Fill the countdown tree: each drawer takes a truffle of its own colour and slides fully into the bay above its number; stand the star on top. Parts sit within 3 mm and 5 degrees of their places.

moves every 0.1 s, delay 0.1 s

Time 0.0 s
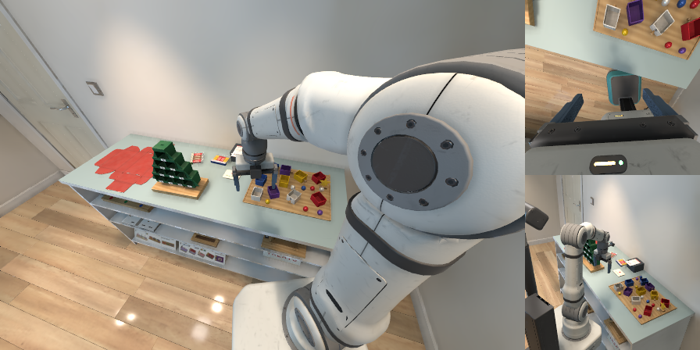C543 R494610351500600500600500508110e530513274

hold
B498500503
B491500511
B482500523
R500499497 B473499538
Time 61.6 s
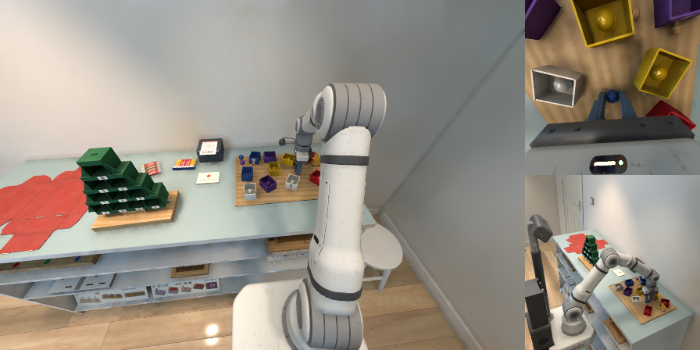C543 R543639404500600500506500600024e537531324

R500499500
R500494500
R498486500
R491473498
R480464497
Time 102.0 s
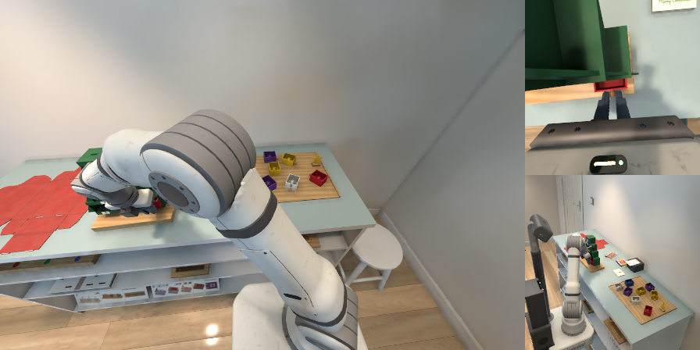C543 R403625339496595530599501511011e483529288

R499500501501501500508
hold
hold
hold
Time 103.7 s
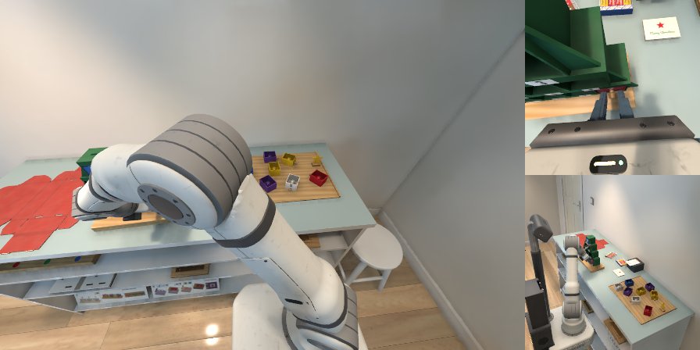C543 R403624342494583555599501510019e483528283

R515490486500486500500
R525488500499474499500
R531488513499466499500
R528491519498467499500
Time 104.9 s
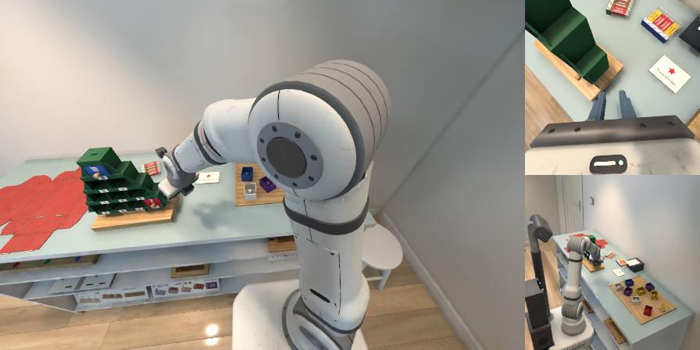C543 R426616354454585528553500585024e512516285

R519496519500477500500
R522495523500473500500
R525494527500470501500
R531496531501466501500
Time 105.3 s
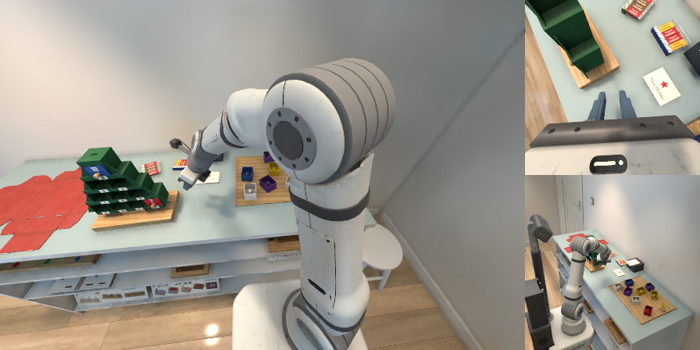C543 R435614362448585511521501598024e514518292

R538496537501461502500
R543498542501457502500
R544499543500456502500
R543502542500456501500
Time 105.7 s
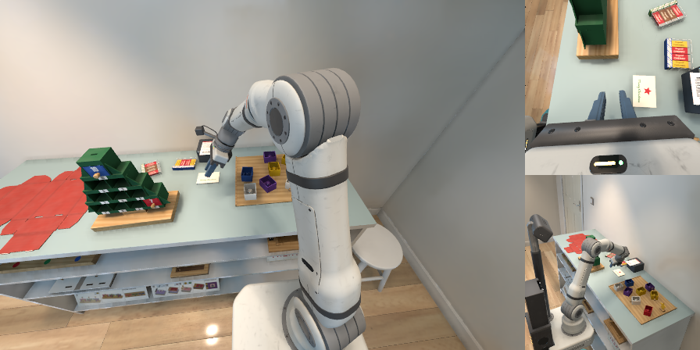C543 R451613378448583481465500594024e515525311

R542503541500457500500
R541505540500456500500
R541507539500456500500
R540509538500457499500
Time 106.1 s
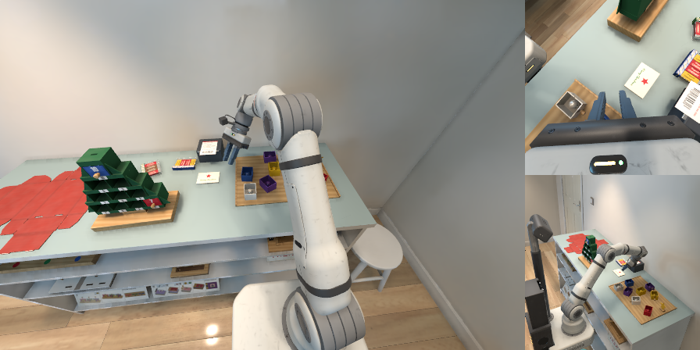C543 R468615394467583454418500557024e513542335

R537510537500458499500
R531512531500464499500
R524515524500472500500
R514514513501483500500
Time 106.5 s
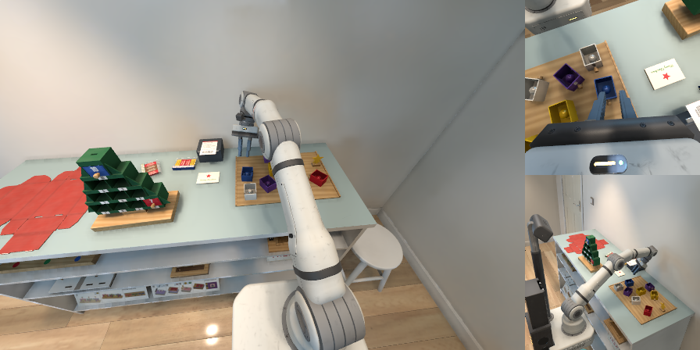C543 R482620407493582444401500511024e510563350

R506512506501491500500
R501507501
hold
R499501500
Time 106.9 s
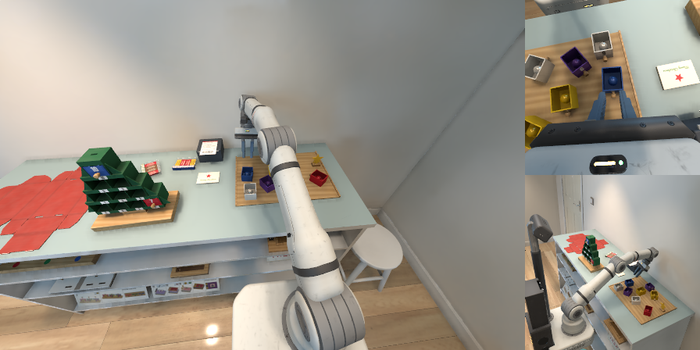C543 R484623408498583444400500503024e510566352

hold
hold
hold
hold
R500504499
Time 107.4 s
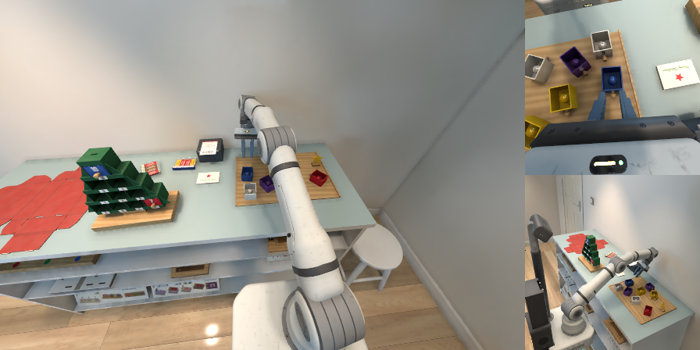C543 R483623409498583444400500503024e510566352

R500510498500501499500
R500523498
R500533498500501500500
R500537498
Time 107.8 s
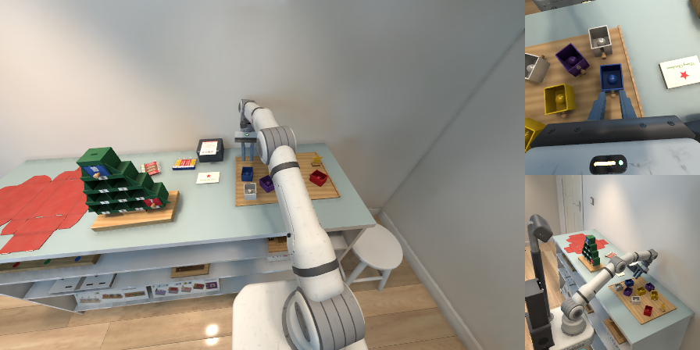C543 R483631408498583444400500504024e509567352

R500531498
R500519498
R500509499
R500502499
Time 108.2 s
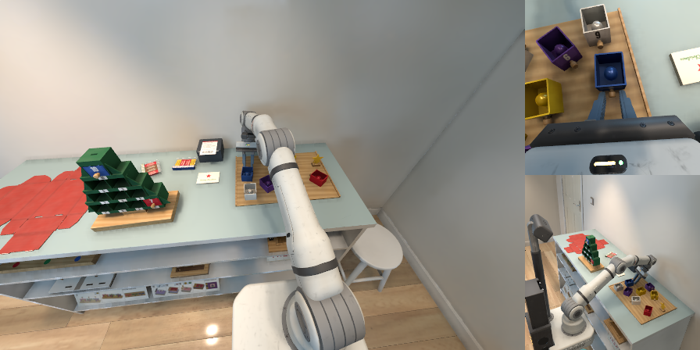C543 R483640407498583444400500505024e509568353

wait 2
R500499500500500500476
hold
R500500500
hold
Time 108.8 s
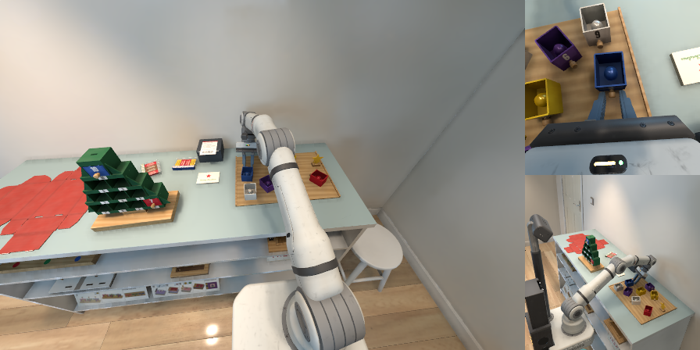C543 R483640407498583444400500505017e509568353

hold
hold
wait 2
R500495500
R500488499
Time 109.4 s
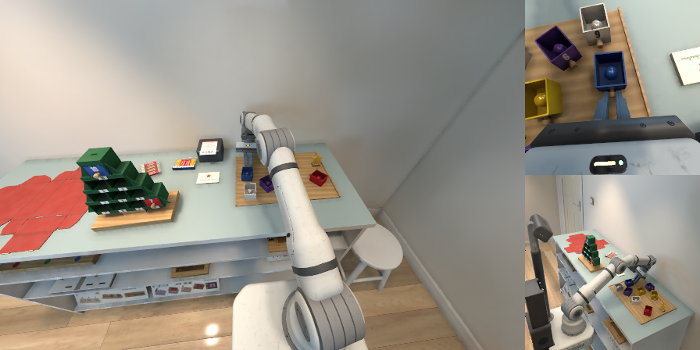C543 R483640407498583444400500505011e509568353

R498477496500503500500
R494468490500507500500
R488464479500515500500
R481465468500522500500
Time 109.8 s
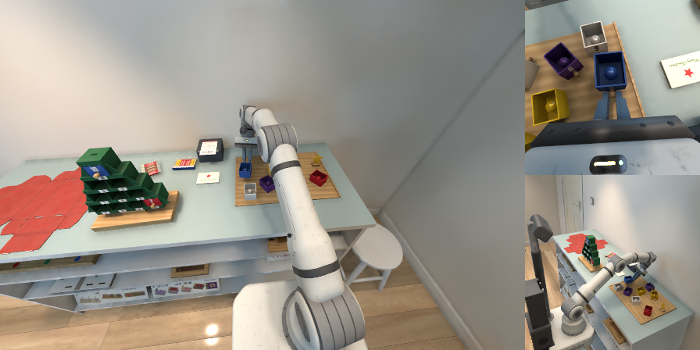C543 R481629403492583445401500515011e510559348

R475469458500530500500
R471472453500534500500
R470476450499537500500
R469478449499537500500
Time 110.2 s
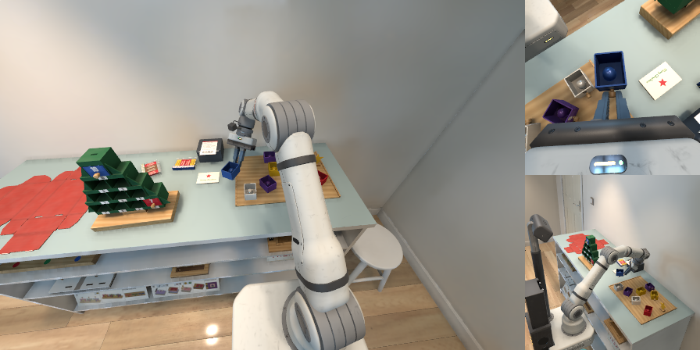C543 R470618386469583454417500556011e514537329

R468481449500537500500
R468481449500537500500
R468482449500537500500
R467482449499537500500
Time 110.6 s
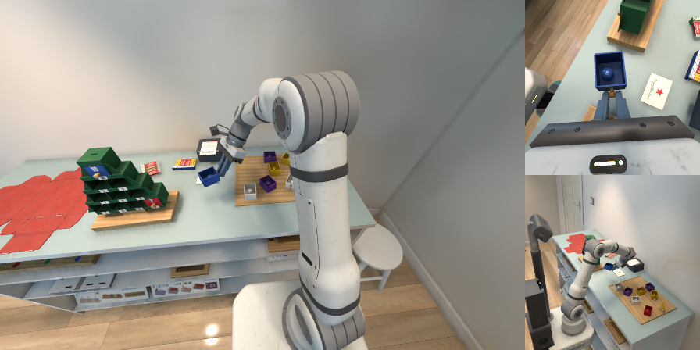C543 R457610365450583475456500590011e518520303

R466483448500537500500
R467485449500536500500
R468489454500534501500
R469494461499531500500
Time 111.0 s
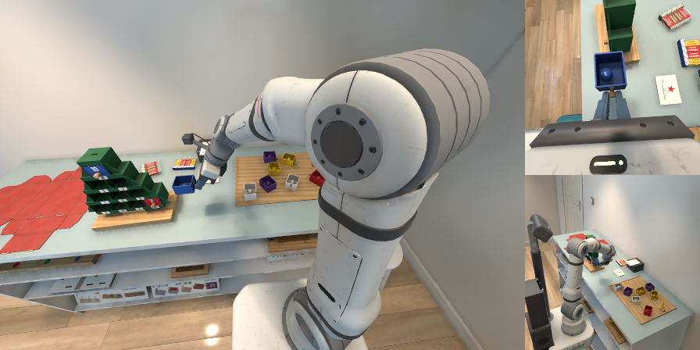C543 R443605346444583503505500600011e525513278

R472498468499528500500
R475501475499523500500
R478503479500520500500
R479504482500519500500
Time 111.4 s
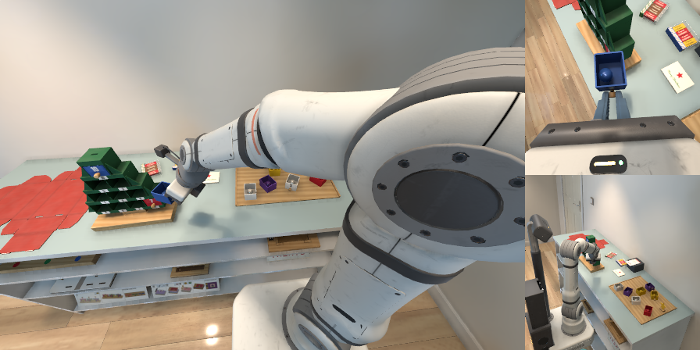C543 R433605335449583521537500593011e528513271

R479505483500519500500
R478506484500519500500
R477508486500519500500
R476509486500519501500
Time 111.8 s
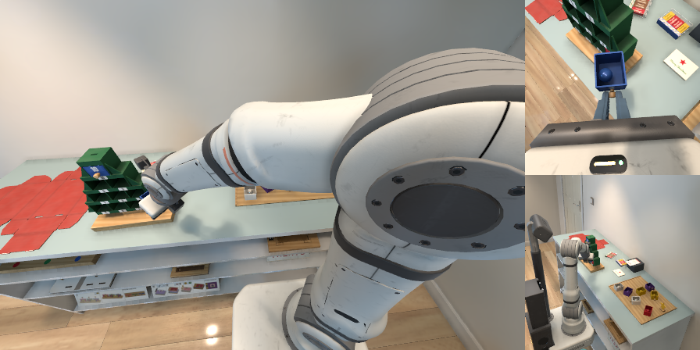C543 R424607328456583533560499580011e523513272

R475511486500521501500
R469515485500524501500
R463519484500527501500
R459522484500530501500
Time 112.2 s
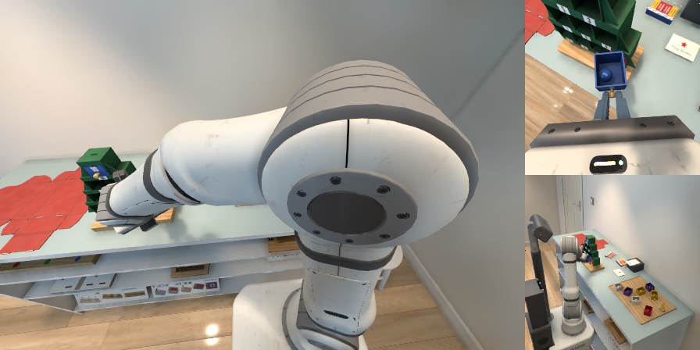C543 R411613322468583545582500558011e507516273

R457524485500531501500
R460523491500529500500
R465520498500524500500
R476513508500516501500
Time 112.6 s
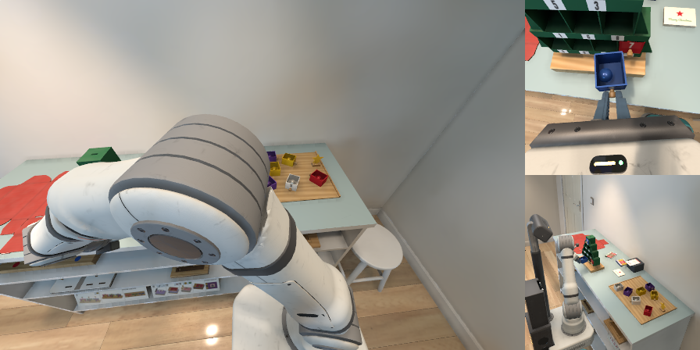C543 R396622318488583555598500522011e483527274

R485508516500509501500
R493504517
R497502513
hold
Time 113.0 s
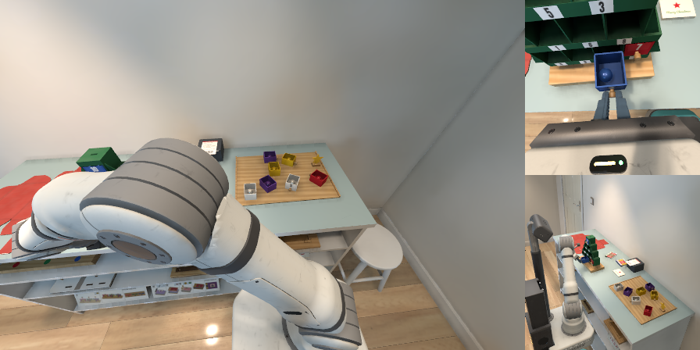C543 R391625323492583555599500514011e477531276

R500499502
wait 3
R500500501500501500500
R500500502501501499500
R499500504501501498500
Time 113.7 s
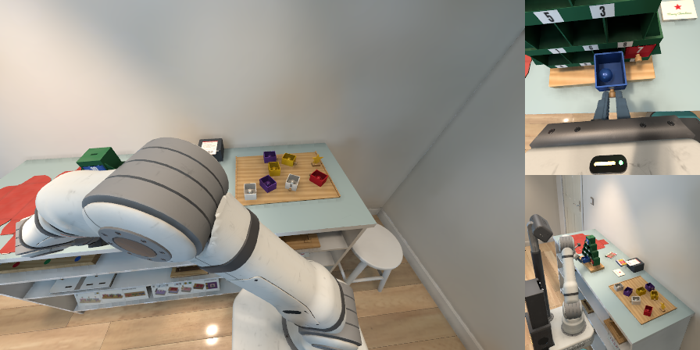C543 R391625324492583555599500513011e476531277

R499500505501501499500
R499500506
R500499506
hold
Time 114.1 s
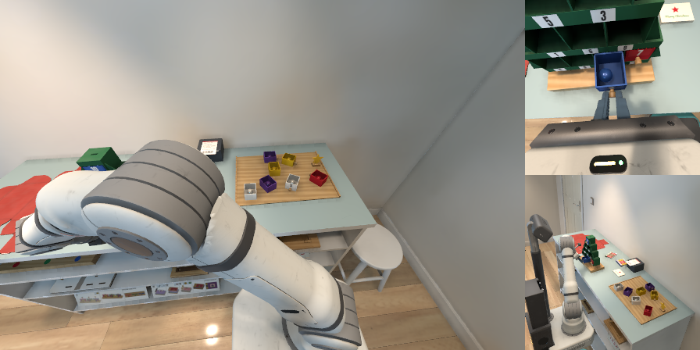C543 R391625326494582556599499512011e475532278

hold
hold
R499500503
R499501508
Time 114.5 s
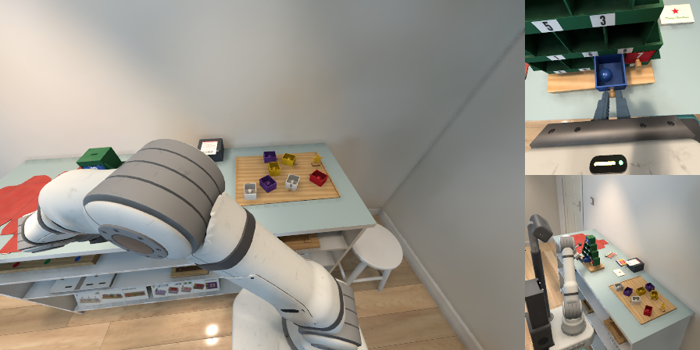C543 R391625327494582556599499512011e475532278

R498501516
R497501523
R496500527
R496500526
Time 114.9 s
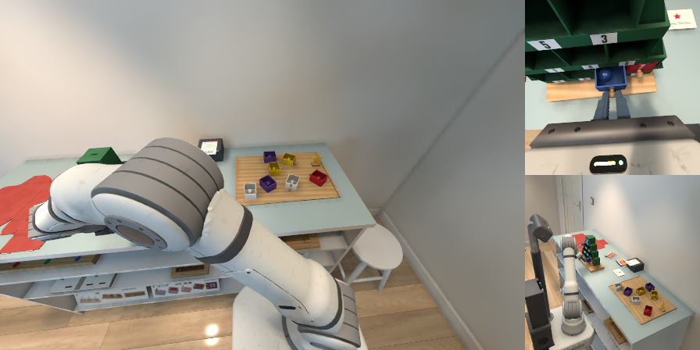C543 R390625335494582556599499512011e474534282

R497499519
R498500511
hold
hold
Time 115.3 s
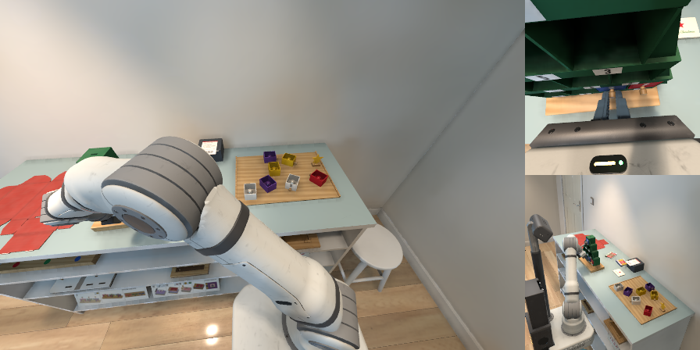C543 R389625341494582556599499512011e473535284

hold
R500499501500500500513
hold
hold
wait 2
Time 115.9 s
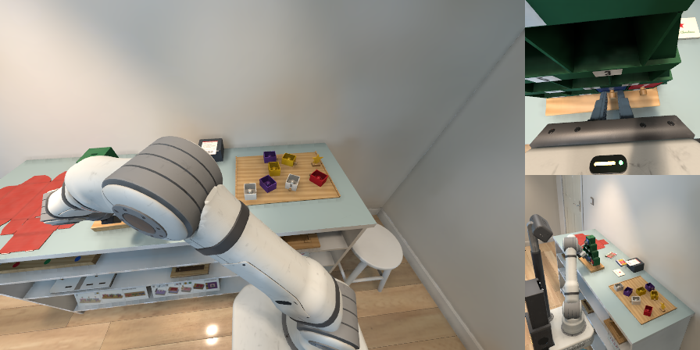C543 R389625341494582556599499512024e473535284

hold
R501499496
R502498491
R506494485500496500500
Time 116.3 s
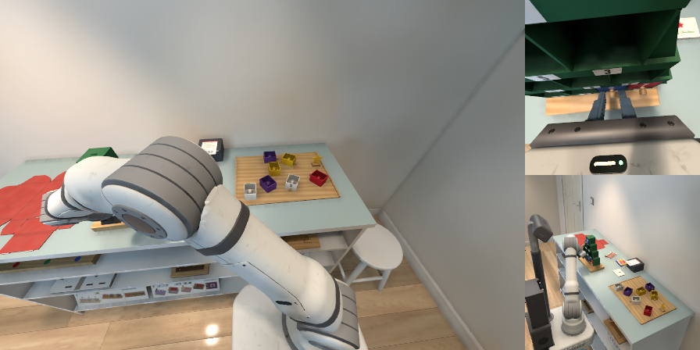C543 R389625339494582556599499512024e473534283

R513489482500490500500
R523482486499480500500
R534478496498469499500
R537478506497465499500
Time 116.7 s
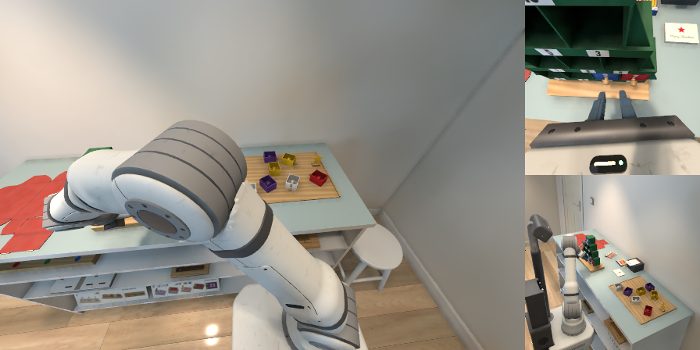C543 R397619334480583552593499537024e488525280

R534481511497467499500
R528485511498471498500
R526487512498473498500
R525489512499474499500
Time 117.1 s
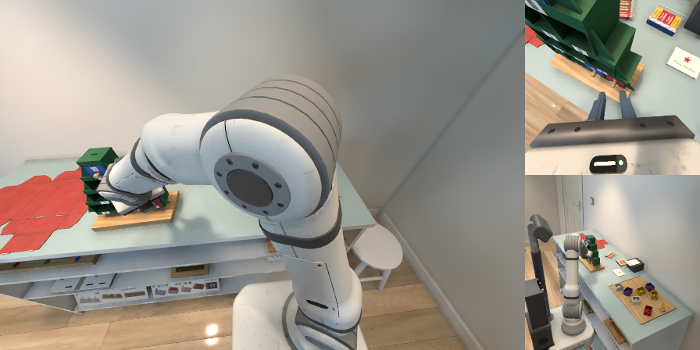C543 R410612339463585537569499572024e505517280

R524490512499474499500
R524492512500475499500
R525492513499475499500
R527494514500474500500
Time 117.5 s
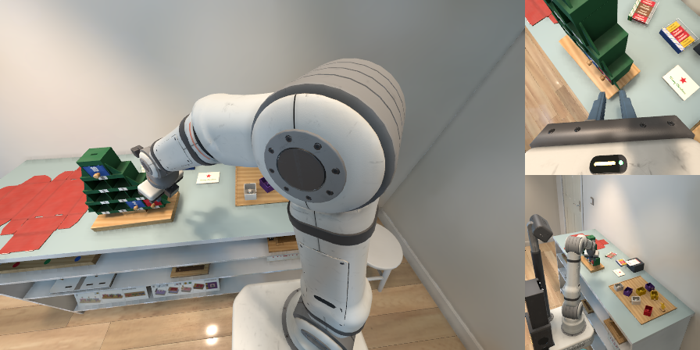C543 R420608344453586522541499591024e514515281

R527495515500472501500
R529497517500471501500
R534500521500467501500
R540504525500463502500
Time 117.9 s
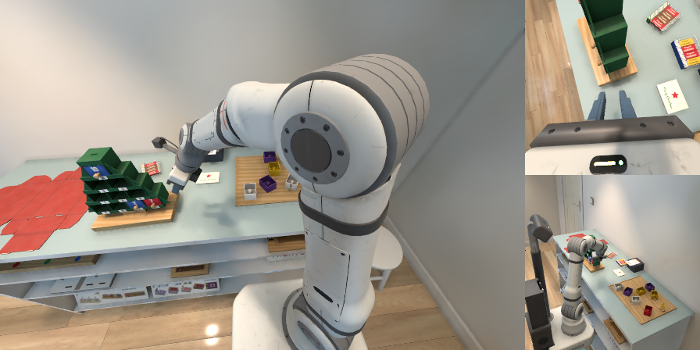C543 R432607351448585502503500600024e517516286

R545507528500460503500
R548510530500458503500
R549512530500456502500
R549512529500456501500
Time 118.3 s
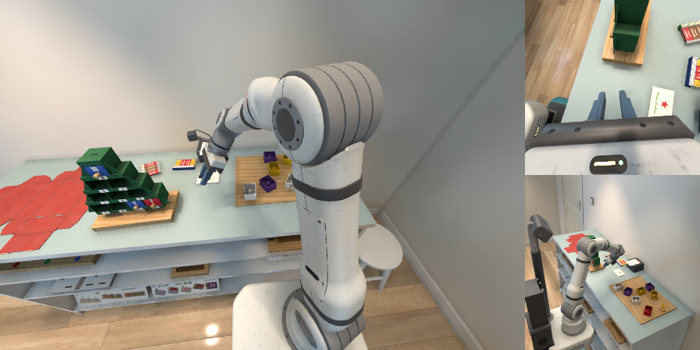C543 R451611362452583472448499586024e516521303

R548512528499456500500
R548511527500455499500
R548512527500455499500
R546512525501456499500
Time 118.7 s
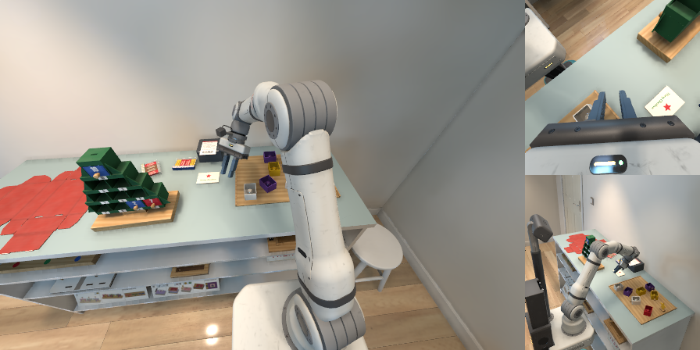C543 R471615373477583449408499540024e514531321

R541513522500461499500
R533514519501468499500
R522515513501478499500
R512515507501488499500
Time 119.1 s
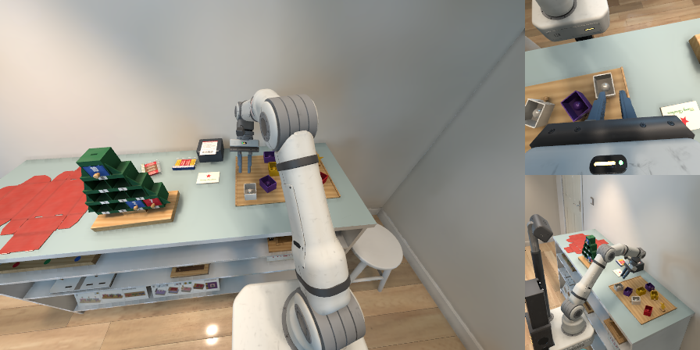C543 R484620381501583444400499497024e512539331

R504511502
hold
hold
R500500500500499500500
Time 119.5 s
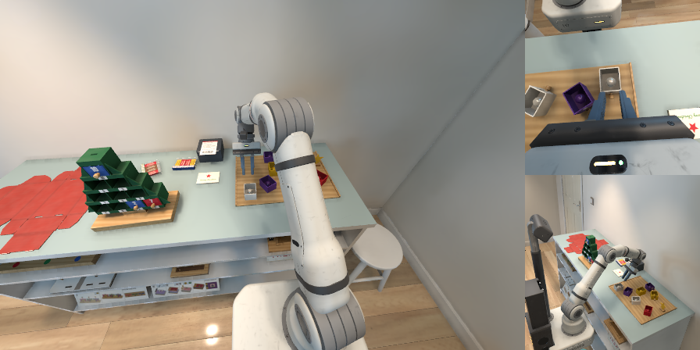C543 R486623381504583444400500493024e511540332

R500500500
hold
hold
hold
R501504500
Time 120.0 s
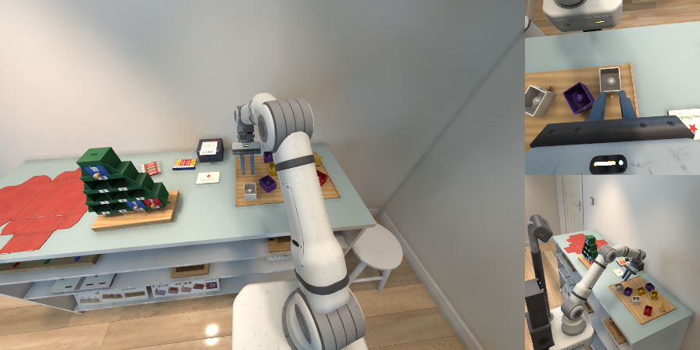C543 R486623381504583444400500492024e511540332

R502510500
R503523500
R503534499
R503537498
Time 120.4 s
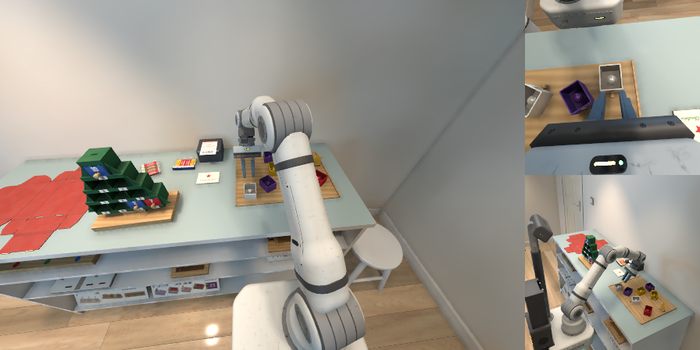C543 R486631381504583444400500492024e511542334

R501530498
R501518498
R500508499
R500502499501501500500
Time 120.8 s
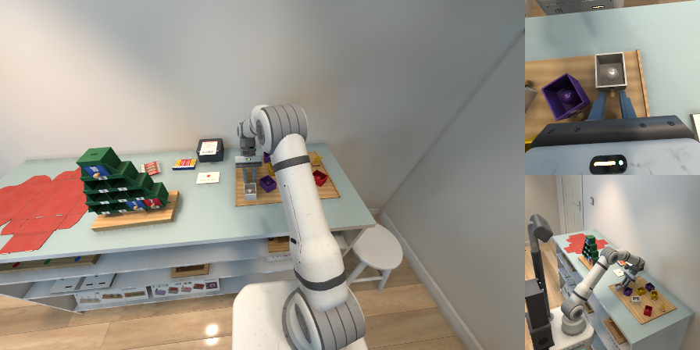C543 R487640380504583444400500492024e510545336

R500500500
R500499500
R500499500500500500476
hold
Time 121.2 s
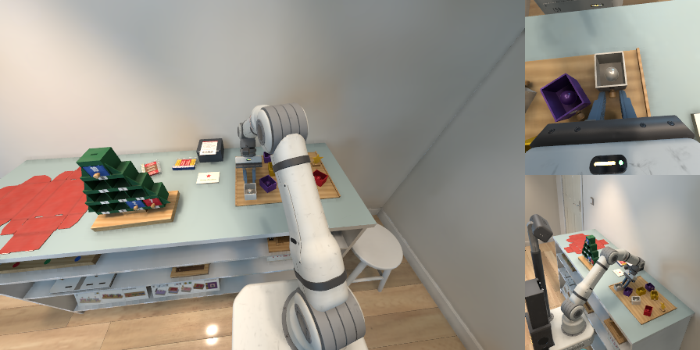C543 R487640380504583444400500493024e510545336

hold
hold
hold
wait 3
R500495500
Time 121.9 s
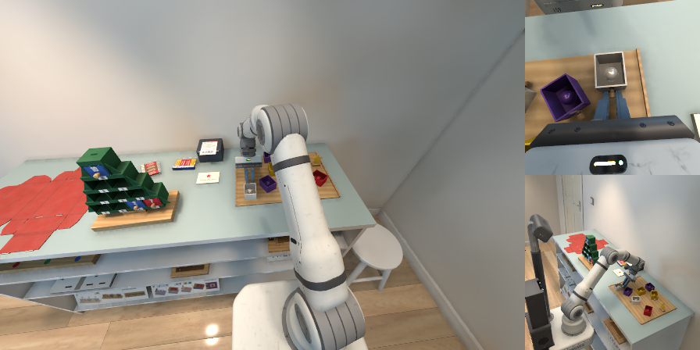C543 R487640380504583444400500493011e510545336

R500488499
R497478497500503500500
R492470493500507500500
R482467485500515500500
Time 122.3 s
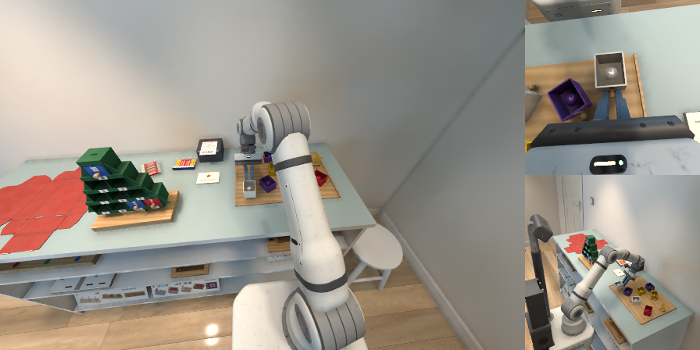C543 R485633379502583444400500497011e511541333

R473467478500523500500
R464470471499531500500
R460473467499535500500
R457477465499537500500
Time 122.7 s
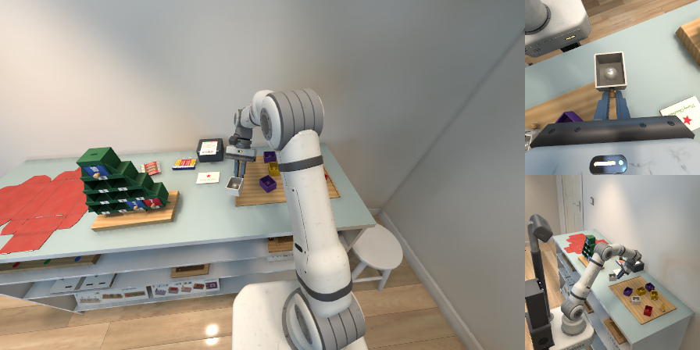C543 R472621369481583448406500535011e513531321

R456479464500538500500
R455481464500538501500
R455481463500538501500
R455481462500538500500
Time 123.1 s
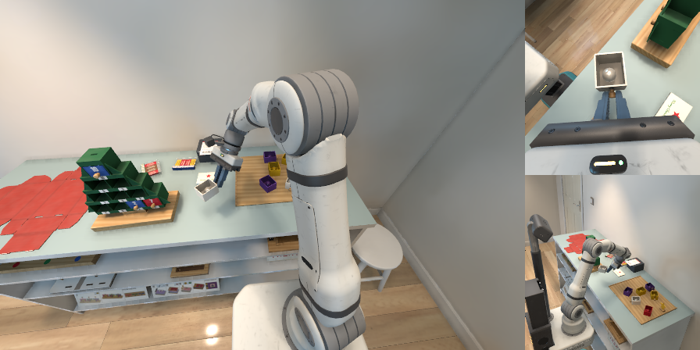C543 R454613355457583465436500577011e516520301

R454482462500538500500
R453483461500538500500
R454484462500537501500
R456488465500534501500
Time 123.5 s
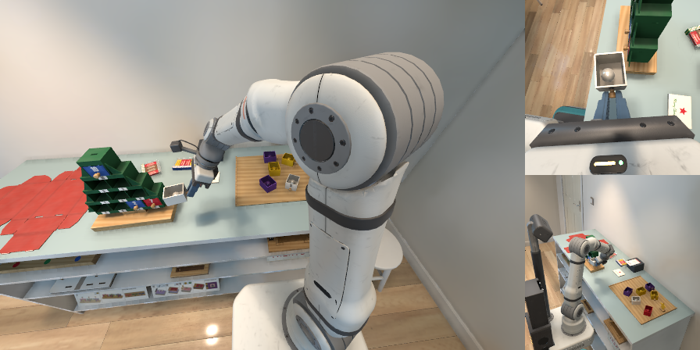C543 R436606340446583491484500599011e521514281

R460493469500532500500
R464498475499529500500
R469501480500525500500
R473503484500522500500
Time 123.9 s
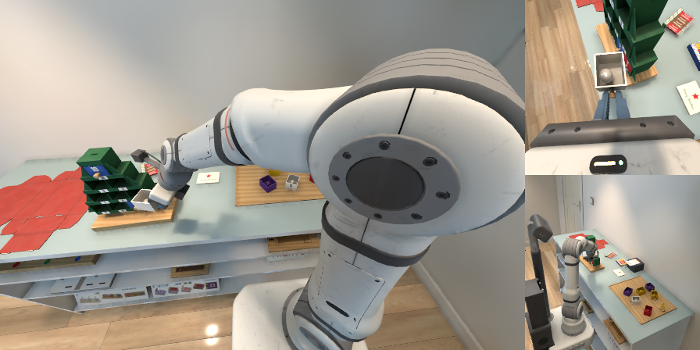C543 R421604329446583513524500597011e522513274

R475504486500521500500
R475505486500521500500
R475507487500521500500
R474509488500521501500
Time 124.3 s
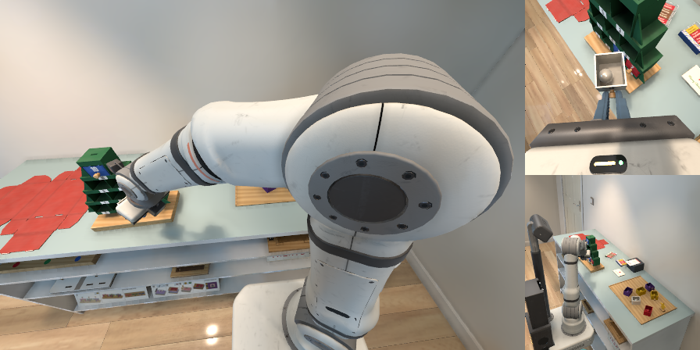C543 R411607323452583528550499587011e515514274

R473511489500522501500
R469514488500526501500
R464518487500530501500
R459522487501533501500
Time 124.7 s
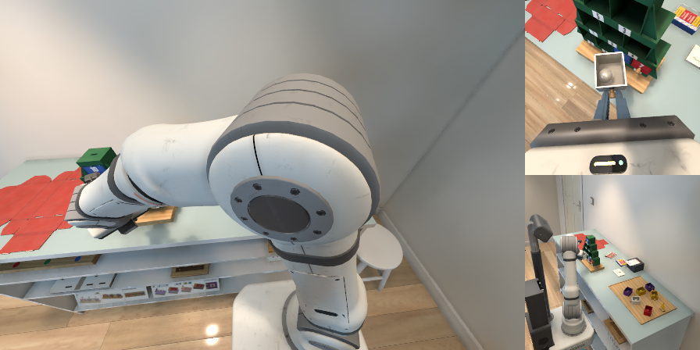C543 R399612318464583542576500565011e499519274

R458524488501535501500
R460523492500533500500
R465520498500528500500
R473515508500520501500
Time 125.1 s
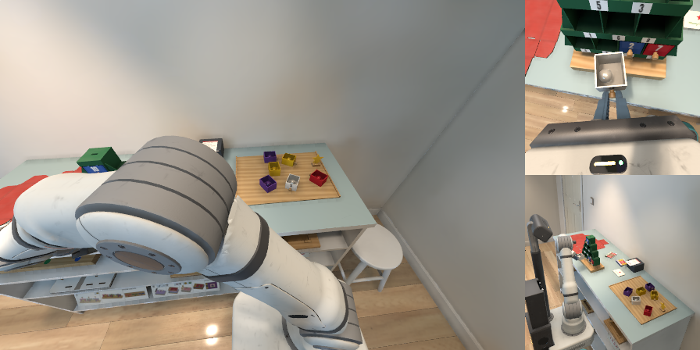C543 R383621315486583554597499525011e475532273

R482511516500512501500
R491506518500506501500
R496502514
R499500507
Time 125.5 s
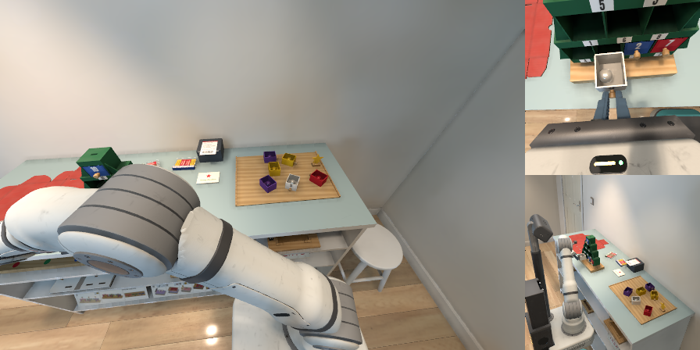C543 R378625321492583555599500514011e467538276

R500499503
hold
hold
R500500500
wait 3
R500500502500500499500
R499500504501500499500
